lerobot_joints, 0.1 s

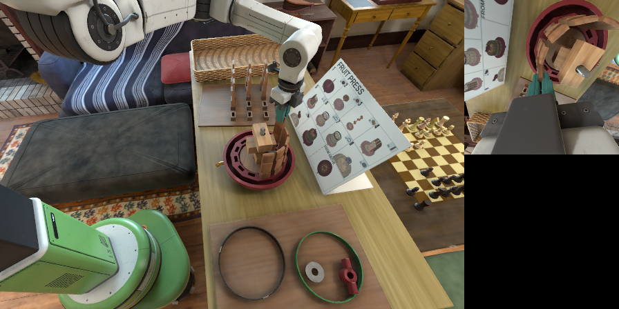R joints -36 79 100 102 -77 -83 18, 742 -128 207, 0 0 -100, -100 -7 0, 8. Torso joints 552. Base. Camera 330 -452 705, 32 48 -82, 82 -57 -1
{"j1.pos": -36.0, "j2.pos": 79.4, "j3.pos": 99.5, "j4.pos": 102.5, "j5.pos": -77.3, "j6.pos": -83.4, "j7.pos": 17.8, "grip.pos": 8, "t1.pos": 552.2, "forward.pos": 0.0, "left.pos": 0.0, "turn_left.pos": 0.0}

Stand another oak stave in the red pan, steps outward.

{"j1.pos": -36.0, "j2.pos": 79.3, "j3.pos": 99.7, "j4.pos": 102.4, "j5.pos": -77.1, "j6.pos": -83.2, "j7.pos": 17.8, "grip.pos": 0, "t1.pos": 551.3, "forward.pos": -0.1, "left.pos": 0.2, "turn_left.pos": 0.0}
